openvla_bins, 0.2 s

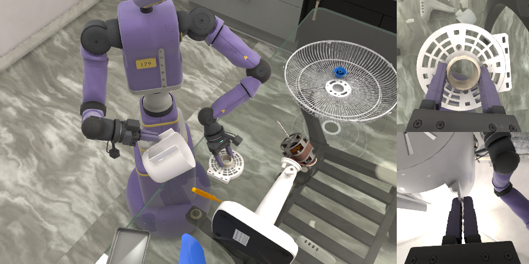R -131 14 1268, 92 15 35, -18 -63 75, 2. L 94 95 1486, 36 81 46, -72 56 -42, 39. Camera 1259, -1 -62 -78

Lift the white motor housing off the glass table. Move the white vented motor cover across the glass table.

128 128 128 128 128 128 0 128 129 129 128 128 128 111
